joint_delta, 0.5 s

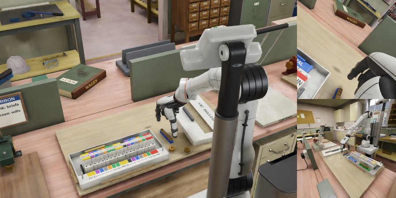R joints 8 -6 133 16 21 -34, 539 -19 95, -1 1 -100, 100 4 -1, 83, tips 22 -5 177, 22 138 178, 9 62 105, -14 57 93, -30 56 85. Torso joints 424. Base. Camera -524 566 1009, 77 -36 -53, -44 -90 -3

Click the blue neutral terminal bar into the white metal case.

R494534526589430444487t500508500i500490500m500500499r500500500l500500499 B500500500
